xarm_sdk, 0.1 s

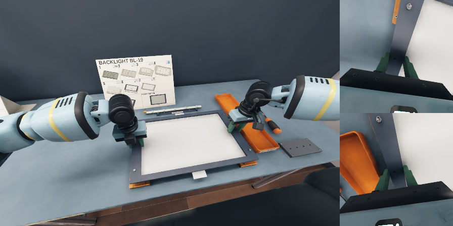R 451 -376 55, 1 0 -100, 1 100 0, 38. L 454 82 54, 0 -1 -100, -1 -100 1, 38. Base. Head -10 45. Camera 182 -15 493, 70 -13 -70, -18 -98 0
right.set_servo_cartesian([451.4, -375.9, 55.2, 179.8, 0.8, 179.4])
right.set_gripper_position(292)
left.set_servo_cartesian([454.1, 82.2, 54.2, 179.6, -0.3, -0.4])
left.set_gripper_position(292)
base.move(0.0, 0.0, 0.0)
head.move(-10.2, 44.7)

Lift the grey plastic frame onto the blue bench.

right.set_servo_cartesian([450.4, -375.7, 61.2, 179.7, 0.8, 179.4])
right.set_gripper_position(0)
left.set_servo_cartesian([453.1, 82.2, 60.2, 180.2, -0.3, -0.4])
left.set_gripper_position(0)
base.move(0.0, -0.1, 0.0)
